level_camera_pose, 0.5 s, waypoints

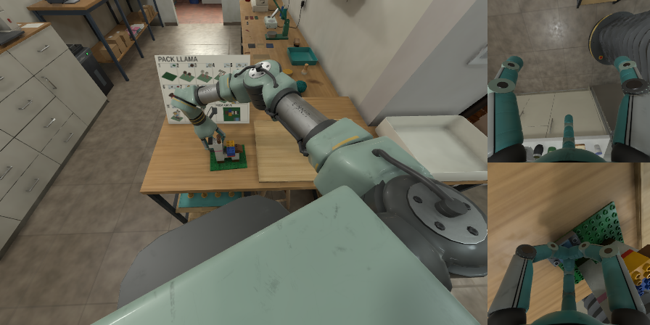R -116 559 470, 32 95 1, 56 -18 -81, 0, tips 0 -7 132, 5 3 133, -6 4 132. L -519 271 -36, 0 100 0, 89 0 45, 142, tips 0 82 147, 71 -41 147, -71 -41 147. Base. Head -27 56. Camera 1437, 0 83 56, 100 0 0
R471640368532595501556482419000t500500500i500500500m500500500 L370568241500600500589500545142t500500500i500500500m500500500 B500500500 E500500

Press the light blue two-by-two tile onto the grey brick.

R471638368532595501556482419000t500508495i488493490m511494491 L371568241500600500589500545142
